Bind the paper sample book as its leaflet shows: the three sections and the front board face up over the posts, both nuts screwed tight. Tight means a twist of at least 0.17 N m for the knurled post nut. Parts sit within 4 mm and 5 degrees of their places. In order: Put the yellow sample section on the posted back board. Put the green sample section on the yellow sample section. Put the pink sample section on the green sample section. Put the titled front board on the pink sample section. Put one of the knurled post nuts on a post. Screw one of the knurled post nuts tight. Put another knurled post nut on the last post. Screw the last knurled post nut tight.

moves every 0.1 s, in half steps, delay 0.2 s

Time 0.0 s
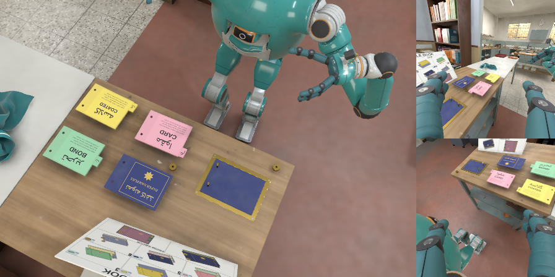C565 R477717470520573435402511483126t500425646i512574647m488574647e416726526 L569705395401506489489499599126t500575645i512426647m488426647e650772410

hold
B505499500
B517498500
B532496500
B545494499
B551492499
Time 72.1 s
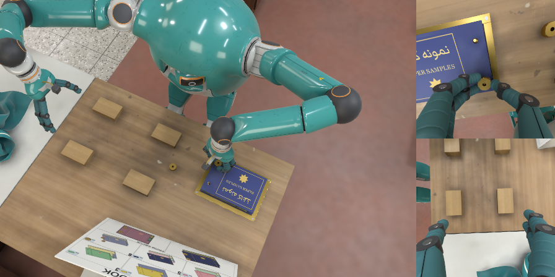C565 R400748382529595487460499408126t500425645i512574647m488574647e359724453 L518773353500600499428500570015t500517645i512484646m488484647e589692362

L502500500500608500500
L502500500500608500500
L502500498502608500500e506512497
L502500498502608500500
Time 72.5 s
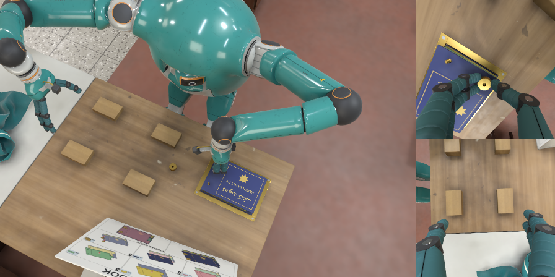C565 R400748382529595487460499408126t500425645i512574647m488574647e359724453 L518773353500600499502500600015t500517645i512484646m488484647e590693362

L502500498500608502500t500490496i500504499m500508497
L500500498500608502500t500497499i500501500m500503499
L500500498500600500500t500501500i500499500m500499500
L500500498500562500500t500502500i500498500m500498500
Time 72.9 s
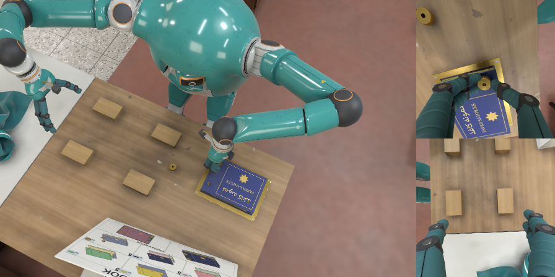C565 R400748382529595487460499408126t500425645i512574647m488574647e359724453 L519773353500600500575500567015t500517645i512484646m488484647e591695362

L500500500t500503500i500497500m500497500
Lt500504500i500496500m500495500
L500500500500500500500t500505500i500494500m500495500
Li500496501
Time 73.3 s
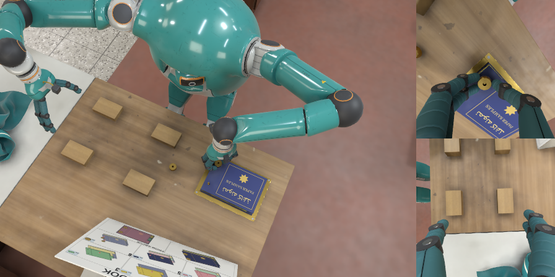C565 R400748382529595487460499408126t500425645i512574647m488574647e359724453 L519773353500600500594501534021t500520646i512481646m488481647e591695362

hold
L500500502500492500500
L500500502500454500500e498502498
L498498502500414500500
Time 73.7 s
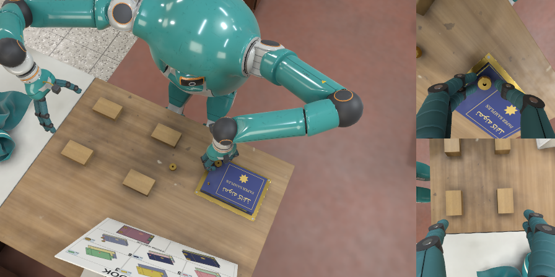C565 R400748382529595487460499408126t500425645i512574647m488574647e359724453 L519773353500600499594501535030t500524646i512477647m488477647e591695362

L498500500500396500500
L498500500500394500500
L500498500500394500500e498498502
L500498500500392500500
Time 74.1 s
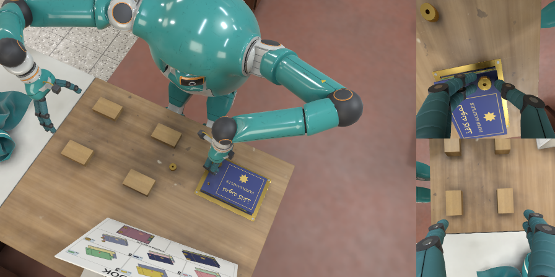C565 R400748382529595487460499408126t500425645i512574647m488574647e359724454 L518773353500600500554500584030t500524646i512477647m488477647e591695362

L500500500500392500500
L498498500500392498500
L498500502500392498500e496496500
L498500500498392500500
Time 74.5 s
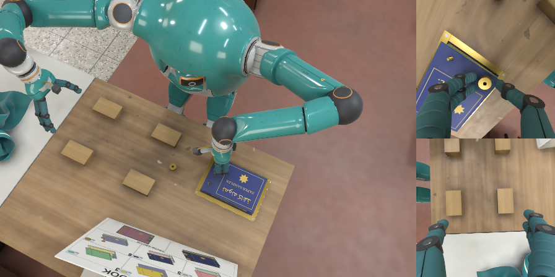C565 R400748382529595487461499408126t500425645i512574647m488574647e359724453 L518772353500600500476500597030t500524646i512477647m488477647e590693362

L500500500498392500500
L500500500500392500500
L500500498500394500500e498496502
L500500498500394500500
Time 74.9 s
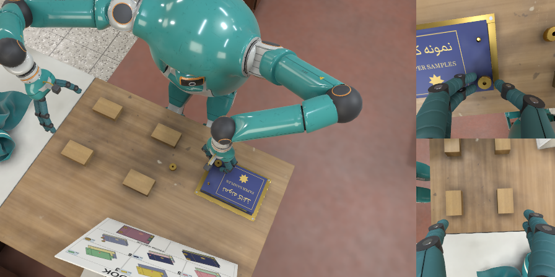C565 R400748382529595487460499408126t500425645i512574647m488574647e359724453 L518772353500600500412500548030t500524646i512477647m488477647e589692363

L500500498500392500500
L500500500500392500500
L500500500500392498500e496492502
L500500500500392498500
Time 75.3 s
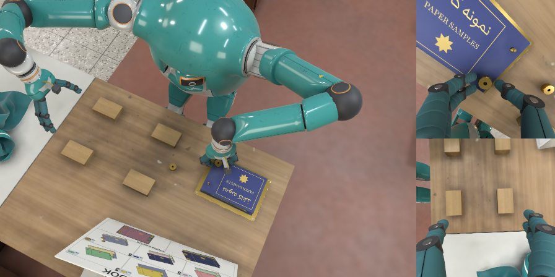C565 R400748382529595487460499408126t500425645i512574647m488574647e359724453 L518772352499600500405500469030t500524646i512477647m488477647e589690363

L500500498498392500500
L500500498498394500500
L502500500500394500500e498494504
L502500500500392500500
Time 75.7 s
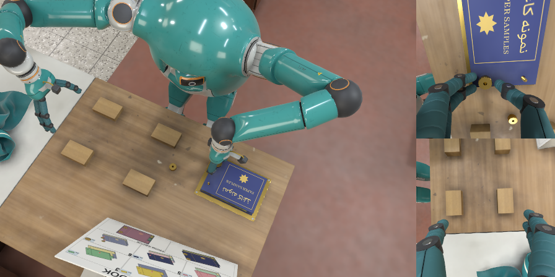C565 R400748382529595487460499408126t500425645i512574647m488574647e359724453 L518772352500600499458499409030t500524646i512477647m488477647e588688364

L502502500500392500500
L500500500500392500500
L500500502500392498500e493488505
L500500502500392498500t500495500i500505500m500505500
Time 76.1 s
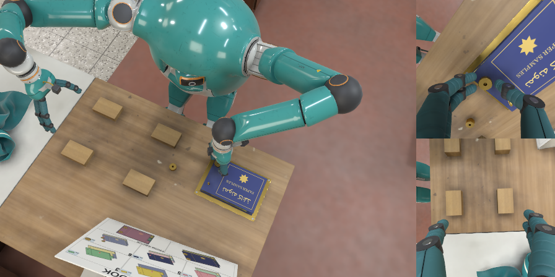C565 R400748382529595487460499408126t500425645i512574647m488574647e359724453 L519772352500600500538500407030t500524646i512477647m488477647e587685366

L502502500500392500500i500506500
L500500500500400500500t500495500i500506500m500505500
L500500502500438500500t500495500i500506500m500505500
Lt500497499i500502499m500502499
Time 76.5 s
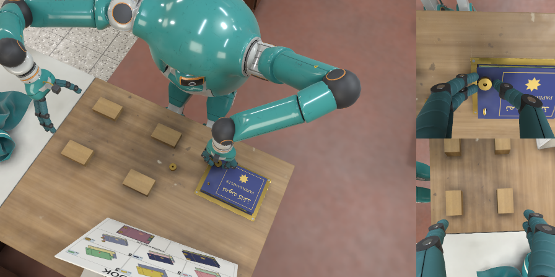C565 R400748382529595487460499408126t500425645i512574647m488574647e359724453 L519773352500600500593500464022t500520646i512481647m488480647e585682367

L500500500500498500500t500493497i500504498m500504498
Lt500490496i500506497m500507497
L500500500500508500500t500489495i500507497m500508497
L498500500500544500500t500489496i500507498m500509498
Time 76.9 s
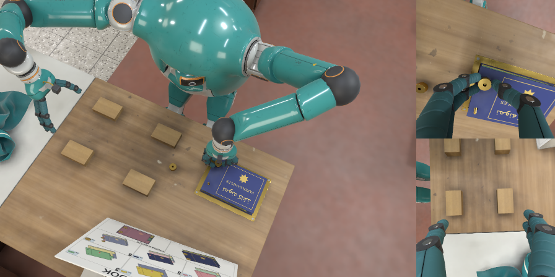C565 R400748382529595487460499408126t500425645i512574647m488574647e359724453 L519773352500600500598500481017t500518645i512484646m488483646e584681368

L498500500500582500500i500507498e511518489
L498498500500598502500
L500500500500600500500t500488496i500507498m500508497
L500500500500602500500
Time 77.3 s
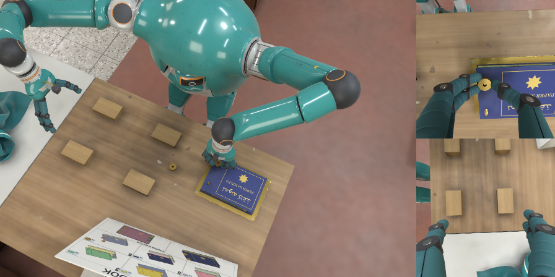C565 R400748382529595487460499408126t500425645i512574647m488574647e359724453 L519773352500600500582500443015t500517645i512485646m488484646e585683367

L498500500502602500500
L498500500502602500500e507516491
L498500500500602500500
L498500502500602500500
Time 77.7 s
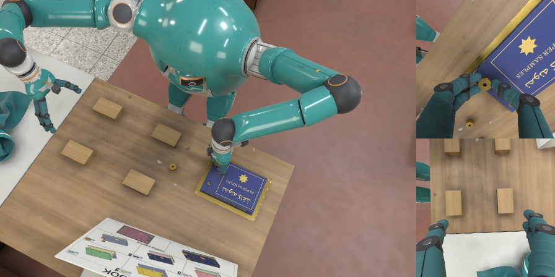C565 R400748382529595487460499408126t500425645i512574647m488574647e359724453 L518773352500600500519500402015t500517645i512485646m488484646e586685366

L500500502500602502500
L500500502500602502500
L500500502500604500500e505514492
L500500504500604500500
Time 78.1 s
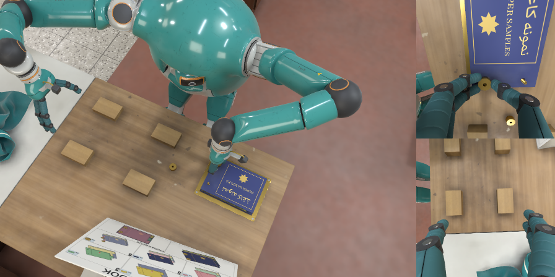C565 R400748382529595487460499408126t500425645i512574647m488574647e359724453 L518773352499600500444499417015t500517645i512485646m488484646e588688364

L500500504502602500500
L500500504500602500500
L502500504500602500500
L502500504502602500500
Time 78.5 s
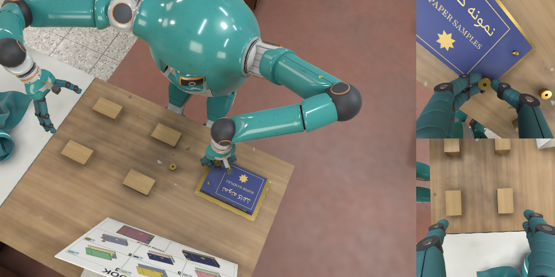C565 R400748382529595487460499408126t500425645i512574647m488574647e359724453 L518773352500600500402500481015t500517645i512485646m488484646e588690363

L502500502502602500500e504510496
L502500502500602500500
L504500502500602500500
L504500502500602500500e506512497
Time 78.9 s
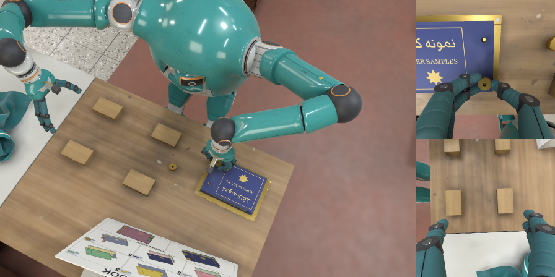C565 R400748382529595487460499408126t500425645i512574647m488574647e359724453 L518773353500600500416500555015t500517645i512485646m488484646e589691362

L504500502500598500500
L504500502500574500500
L504500500500548500500
L502500500500536500500
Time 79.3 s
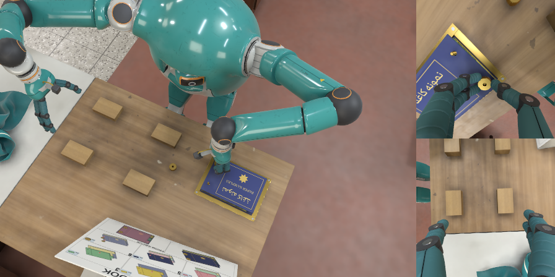C565 R400748382529595487460499408126t500425645i512574647m488574647e359724453 L518773353500600499475500597015t500517645i512485646m488484646e590693362

L502500500500532498500
L504500500500532498500
L504500500502538500500
L504500500502562500500
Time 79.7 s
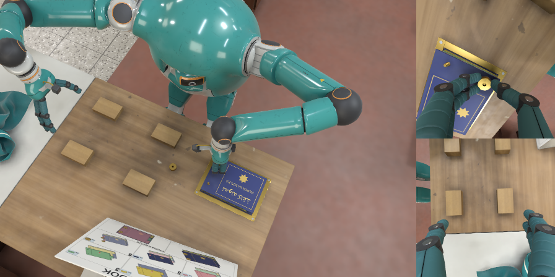C565 R400748382529595487460499408126t500425645i512574647m488574647e359724453 L518773353500600499503501600015t500517645i512485646m488484646e590694362

L504500500500588500500t500492497i500507498m500507498e504508498
L502500498500600500500t500497499i500502499m500502499
L502500498500594500500t500501500i500499500m500499500
L502500500500558500500t500502500i500498500m500498500
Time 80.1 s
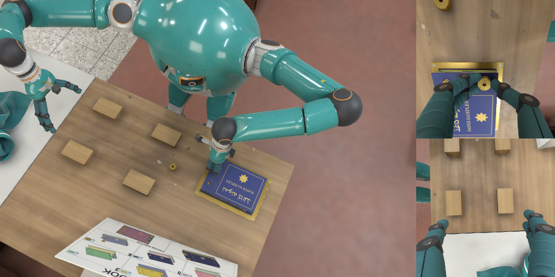C565 R400748382529595487460499408126t500425645i512574647m488574647e359724453 L518773353500600500554500584015t500517645i512484646m488483646e590694362

L502500500500520500500t500503500i500497500m500497500
Lt500504500i500496500m500496500
Lt500505500i500494500m500495500
L500500500500500500500t500504500
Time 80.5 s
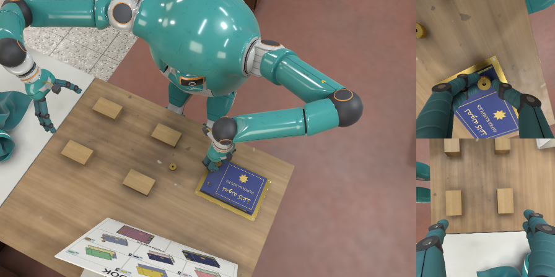C565 R400748382529595487460499408126t500425645i512574647m488574647e359724453 L519773353500600500580500560021t500520645i512481647m488481646e591695362

Li500497500
hold
Lt500501500
L498500500500492500500
L498500500500456500500e498504498
